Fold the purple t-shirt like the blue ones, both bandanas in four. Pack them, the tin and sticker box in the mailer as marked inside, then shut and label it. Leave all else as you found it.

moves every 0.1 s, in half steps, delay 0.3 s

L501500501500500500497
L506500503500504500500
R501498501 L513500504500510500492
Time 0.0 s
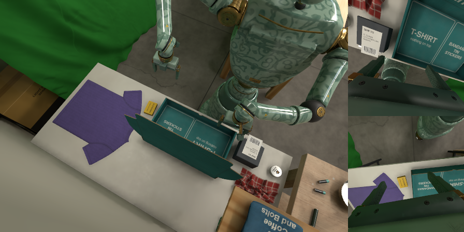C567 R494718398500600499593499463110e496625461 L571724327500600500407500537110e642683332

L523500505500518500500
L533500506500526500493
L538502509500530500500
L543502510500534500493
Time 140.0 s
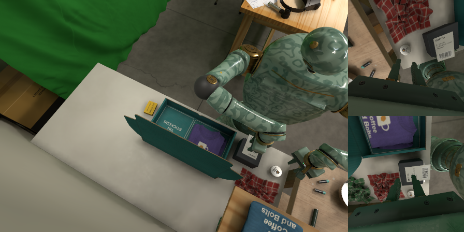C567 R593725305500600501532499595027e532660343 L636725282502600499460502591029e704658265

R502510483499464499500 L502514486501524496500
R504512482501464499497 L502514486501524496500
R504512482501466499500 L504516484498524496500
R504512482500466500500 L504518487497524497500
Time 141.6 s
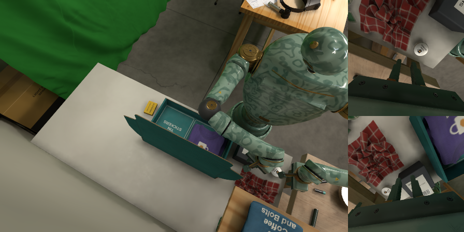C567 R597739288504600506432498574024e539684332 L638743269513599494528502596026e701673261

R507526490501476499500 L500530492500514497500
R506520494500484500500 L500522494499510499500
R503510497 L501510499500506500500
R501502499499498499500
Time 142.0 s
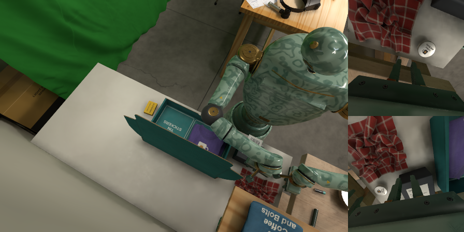C567 R599747285504600507416500554024e543692331 L638752266515599493543500590026e700680260

R500498500
hold
hold
hold
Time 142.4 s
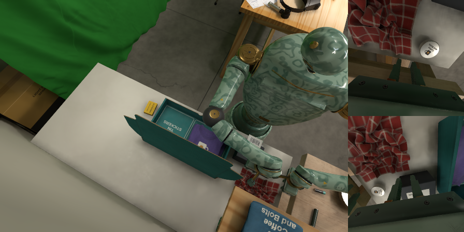C567 R600750284504600508412500547024e545695330 L638755265515599492548500588026e699682260

R501506501 L500502500
R503514503 L500508500
R506524503 L500514500
R506530503 L500520497
R503536503 L500524497
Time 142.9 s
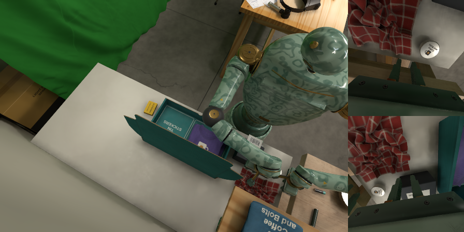C567 R600752284504600508412500547024e545696330 L638756265515599492548500588026e699683260

R503538503 L501526499
R503538503 L501528499
R503538503 L500528500
R503536503 L500528500
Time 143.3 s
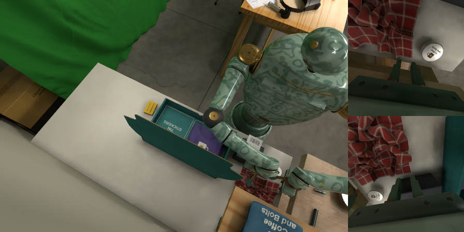C567 R600758284504600508412500547024e546700331 L638761265515599492548500588026e699685260

R500534503 L501528501
R500526503 L501524501
R500516500 L500516500
R501508501 L500506503
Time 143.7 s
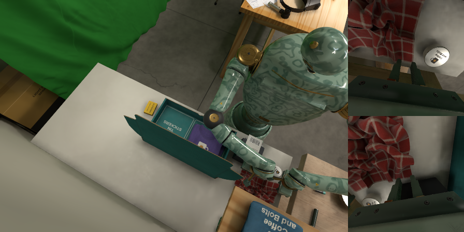C567 R601767284504600508412500547024e547706332 L638767264515599492548500588026e698689261

L500500503500498500500
hold
hold
hold
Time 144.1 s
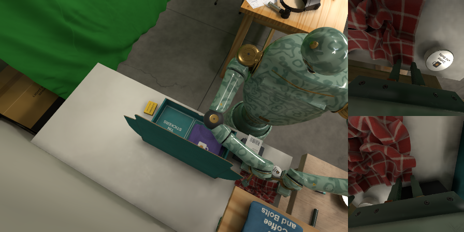C567 R601770284504600508412500547024e548708332 L638770265515599492547500588026e698692261

L500500500
R499500501 L500502500
R499504501 L501504501
hold
R501504501 L503502500
R501504501 L501504499
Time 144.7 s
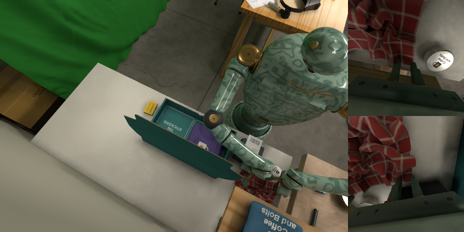C567 R601770284504600508412500547024e548708332 L638771264515599492547500588026e698692261

R501504501 L500504500
R501504501 L500504500
R501504501 L501504501
R501506501 L501504501500500500497
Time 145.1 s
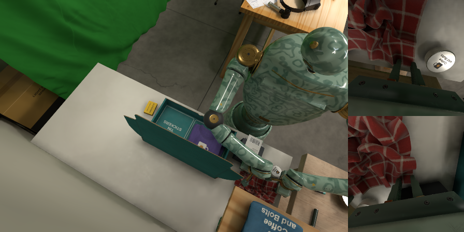C567 R601771285504600508412500547024e548709333 L638772264515599492547500588026e698693261

R501504501501500501500
hold
hold
hold
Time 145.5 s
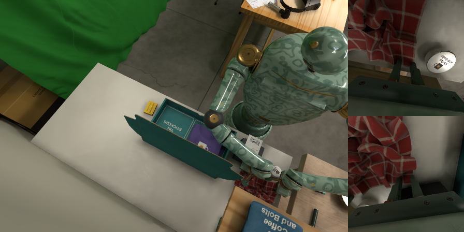C567 R601771285504600507412500547024e549709332 L638772264515599492547500588023e698693261

R499504501500500500497 L503504500500500500497
R501504501 L503504500500500500509
R501504501
hold
R500504500503500500497 L500504500499500499497
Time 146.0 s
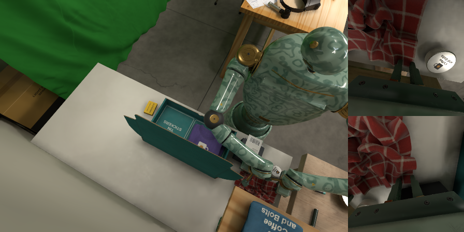C567 R601771284504600507412500548021e549709332 L638772264515599492547500588020e698693261

hold
R501504501500500500500
L501504499
R501504501500500500497 L501504499501500499497
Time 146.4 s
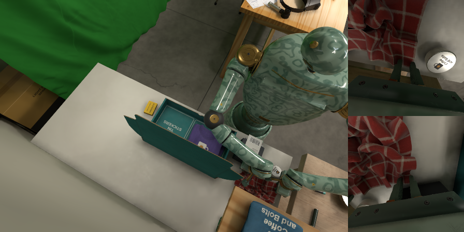C567 R601771284504600508412500548018e549709332 L638772264515598491547501588022e698693261

hold
L501502499500500500500
hold
R500504500501500501497 L500504500500500500497
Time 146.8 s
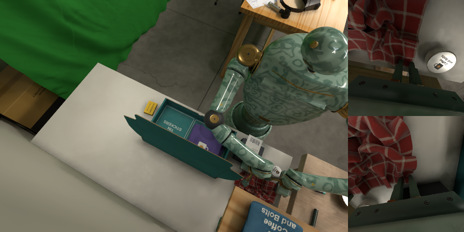C567 R601771284504600507412500548015e549709332 L638772264515598492547500588016e698693261

R501504501500500500496 L500504500500500500508
hold
R500504500501500499503
L500504500500500500497
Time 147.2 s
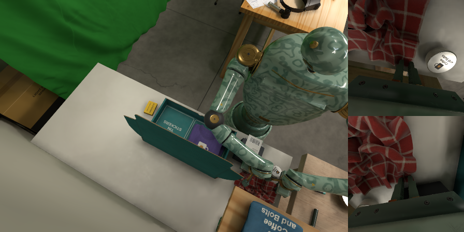C567 R601771284504600507412500548013e549709332 L638772264515598492547500588013e698693261

R501504501
hold
hold
R501506501501500501493 L501504499500500500494
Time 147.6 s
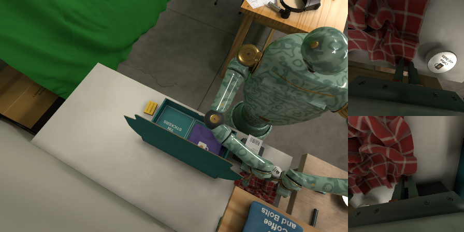C567 R601771284504600507412500548011e549709332 L638772264515598492547500588012e698693261

R501504501501500501493 L501504499500500500494
R501504501500500500495
hold
hold
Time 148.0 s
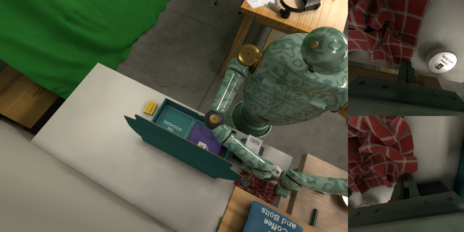C567 R601771284504600508412500548009e549709332 L638772264515599492547500588001e698693261

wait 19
R500506500
hold
R501504501
hold
hold
hold
hold
hold
hold
hold
hold
hold
hold
hold
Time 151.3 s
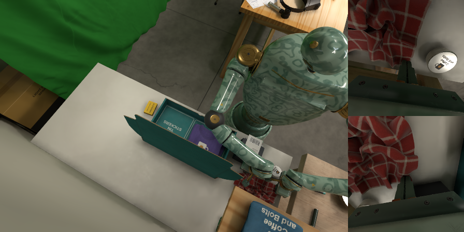C567 R602771284504600507412500548002e549709332 L638772264515599492547500588001e698693261

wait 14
R503506500 L501504499
hold
R501504501
hold
hold
R500496500 L500494500
R499486499 L499482501
R499468499 L497466500
R497456500499500501500 L496456502
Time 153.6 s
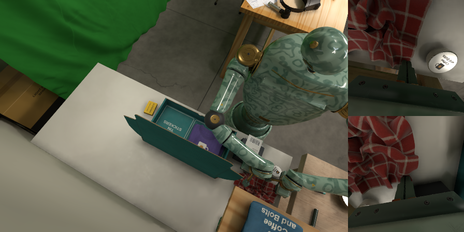C567 R602771284504600507412500548002e549709332 L638772264515599492547500588001e698693261

R496450499 L497450500
R494448497497504500500 L499448499
R494446497496508502500 L498444496
R493446499496510504500 L498444496501500501500
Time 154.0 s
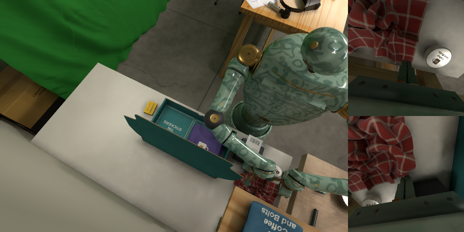C567 R601765284503600507412500548002e548705331 L637765263515599492547500588001e698689260

R492444500496512504500 L501446493503500503500
R492446503494512503500 L503448491503500503500
R492450503496514502500 L503450491
R492454503497518503500 L501454493501500501500
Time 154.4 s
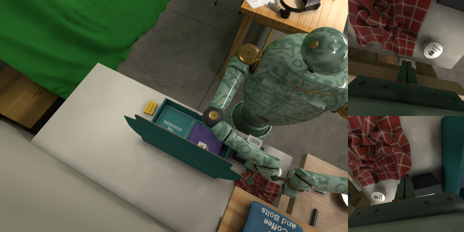C567 R600754283502600504415500552002e545697330 L637753263515599492547500588001e699681260

R493458502499524501500 L503458494502500504500
R493460502500528500500 L504458496502500504500
R493460502500528500500 L503460497503500503500
R492460503500530500500 L501462496503500503500
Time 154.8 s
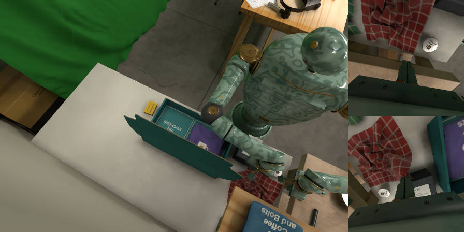C567 R598742284500600500421500562002e542688331 L637742261513599493547500588001e702675261

R492462503501530501500 L503462494502500504500
R494464503501528501500 L506464497
R494466503500528500500 L504468498503500503500
R492468503500530500500 L503470497503500503500
